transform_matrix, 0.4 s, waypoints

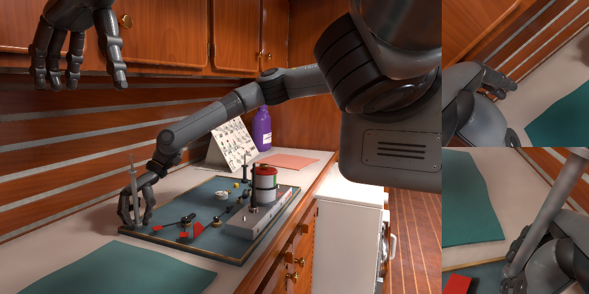R 635 62 32, -22 22 -95, 61 79 5, 18, tips 17 28 123, 25 63 124, 6 63 125, -13 41 61. L 429 335 397, 0 0 -100, -100 0 0, 96, tips 17 13 122, 29 -106 123, 6 -107 125, -18 -107 121. Base. Camera 48 630 390, 49 -85 -20, -87 -50 -1
right matrix: -0.764 0.608 -0.215 0.635 0.569 0.792 0.221 0.062 0.305 0.046 -0.951 0.032; gripper: 0.018; thumb: 0.017 0.028 0.123; index: 0.025 0.063 0.124; middle: 0.006 0.063 0.125; ring: -0.013 0.041 0.061
left matrix: -0.001 -1.000 0.004 0.429 -1.000 0.000 -0.003 0.335 0.003 -0.004 -1.000 0.397; gripper: 0.096; thumb: 0.017 0.013 0.122; index: 0.029 -0.106 0.123; middle: 0.006 -0.107 0.125; ring: -0.018 -0.107 0.121
base: 0.000 0.000 0.000

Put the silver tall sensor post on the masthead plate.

right matrix: -0.839 0.486 -0.244 0.630 0.451 0.873 0.187 0.060 0.304 0.047 -0.952 0.054; gripper: 0.004; thumb: 0.018 0.042 0.119; index: 0.024 0.055 0.121; middle: 0.006 0.056 0.122; ring: -0.013 0.042 0.057
left matrix: 0.001 -1.000 0.000 0.428 -1.000 -0.001 0.000 0.334 0.000 0.000 -1.000 0.397
